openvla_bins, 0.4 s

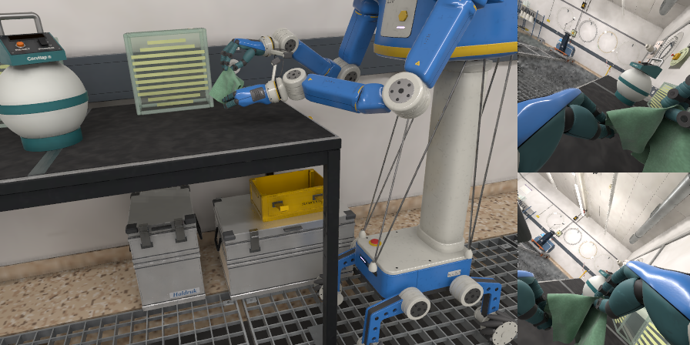R -97 -327 1240, -61 80 1, -69 -52 -51, 0, tips 16 42 123, 22 54 125, 5 52 124. L -97 -219 1222, -69 10 71, 66 -32 68, 0, tips 14 -40 126, 22 -50 126, 3 -47 125. Base. Camera 1172, -6 -93 -37

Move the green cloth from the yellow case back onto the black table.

128 128 128 128 128 128 0 128 128 128 128 128 128 128 128 128 129 115 104 108 153 117 0 128 128 128 128 128 128 128 128 128 128 128 128
